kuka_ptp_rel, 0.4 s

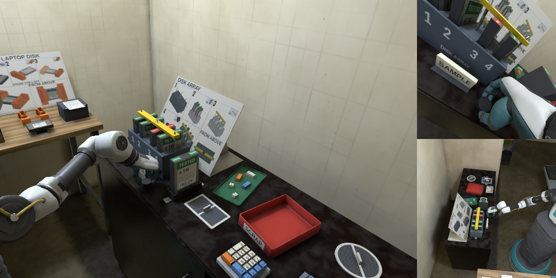R joints 4 31 95 10 -67 36, 463 -456 28, 0 0 -100, 86 -51 0, 28, tips 14 26 124, 24 70 125, 6 69 125, -10 43 56, -22 42 51. Torso joints 381. Base. Camera -205 -880 638, 84 26 -48, 32 -94 6

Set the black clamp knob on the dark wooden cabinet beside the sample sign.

GRIP(43.6)
SET_thumb({thumb_x 0.0, thumb_y -14.7, thumb_z 1.4})
SET_index({index_x 0.0, index_y 12.0, index_z 1.1})
SET_middle({middle_x 0.1, middle_y 11.0, middle_z 1.2})
SET_ring({ring_x 0.1, ring_y -2.3, ring_z 3.1})
SET_little({little_x -0.4, little_y -1.0, little_z 1.1})
